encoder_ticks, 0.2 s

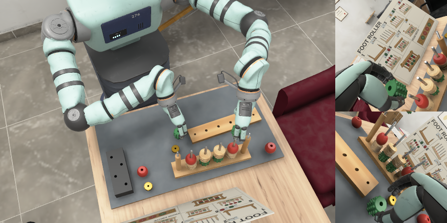R joints 81 29 -62 109 80 -125 130, 512 14 72, 0 0 -100, 100 -2 0, 47, tips 13 10 105, 18 69 105, 4 69 105. L joints 88 49 -42 79 98 -92 40, 667 137 211, 0 0 -100, -85 53 0, 30, tips 13 -18 104, 18 -60 105, 3 -61 105. Torso joints 153. Camera 990 -202 1077, -47 18 -86, 43 90 -5
2971,2378,1344,3285,2959,623,3523,47,13,10,105,18,69,105,4,69,105,3048,2601,1568,2948,3168,1004,2502,30,13,-18,104,18,-60,105,3,-61,105,153

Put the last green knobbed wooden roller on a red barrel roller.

2971,2378,1344,3285,2959,623,3522,47,12,10,105,18,69,105,4,69,105,3036,2599,1567,2950,3155,1016,2497,16,14,-31,101,18,-52,103,3,-56,104,153
